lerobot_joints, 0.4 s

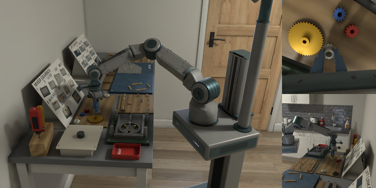R joints -111 -65 -121 80 -58 68 -11, 544 -367 52, -1 0 -100, 14 -99 0, 20. Torso joints 558. Base. Camera 823 1070 842, -33 -84 -44, -93 36 1
{"j1.pos": -111.0, "j2.pos": -65.3, "j3.pos": -120.6, "j4.pos": 79.6, "j5.pos": -58.0, "j6.pos": 68.3, "j7.pos": -10.7, "grip.pos": 19, "t1.pos": 558.3, "forward.pos": 0.0, "left.pos": 0.0, "turn_left.pos": 0.0}

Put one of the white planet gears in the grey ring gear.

{"j1.pos": -111.0, "j2.pos": -56.3, "j3.pos": -119.4, "j4.pos": 96.3, "j5.pos": -55.3, "j6.pos": 66.6, "j7.pos": -0.5, "grip.pos": 0, "t1.pos": 557.9, "forward.pos": 0.0, "left.pos": 0.0, "turn_left.pos": 0.0}
